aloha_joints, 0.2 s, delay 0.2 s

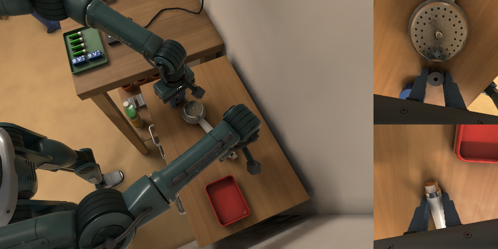R joints 62 8 -45 35 43 -87 -89, 621 -176 16, 0 2 -100, -96 -27 -1, 23. L joints 75 6 -96 55 -98 76 157, 547 34 12, -1 0 -100, -96 -28 1, 27. Torso joints 505. Base. Camera 472 -304 636, 11 37 -92, 92 -38 -5
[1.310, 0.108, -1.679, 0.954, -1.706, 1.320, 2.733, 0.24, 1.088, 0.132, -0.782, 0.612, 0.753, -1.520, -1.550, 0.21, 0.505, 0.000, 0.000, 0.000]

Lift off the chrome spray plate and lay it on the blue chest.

[1.310, 0.108, -1.679, 0.956, -1.706, 1.320, 2.734, 0.64, 1.089, 0.130, -0.782, 0.604, 0.754, -1.517, -1.552, 0.01, 0.505, 0.000, 0.000, 0.000]
